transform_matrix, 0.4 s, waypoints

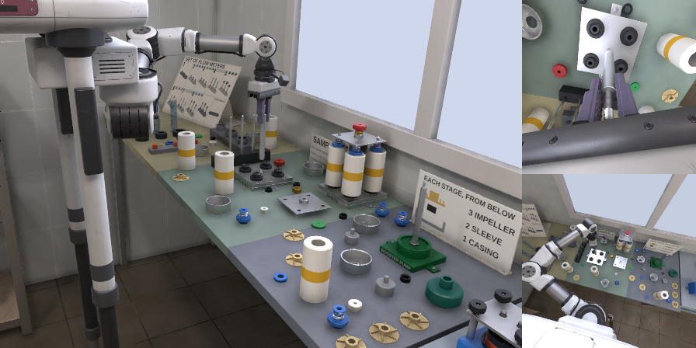R 693 145 209, 0 -1 -100, -91 -42 0, 18. Base. Camera -38 -1109 588, 47 80 -36, 87 -49 4
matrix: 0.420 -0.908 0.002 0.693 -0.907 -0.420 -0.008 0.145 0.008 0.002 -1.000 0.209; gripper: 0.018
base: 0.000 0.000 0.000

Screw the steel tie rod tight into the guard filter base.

matrix: 0.421 -0.907 0.003 0.693 -0.907 -0.421 -0.008 0.145 0.009 0.001 -1.000 0.199; gripper: 0.012
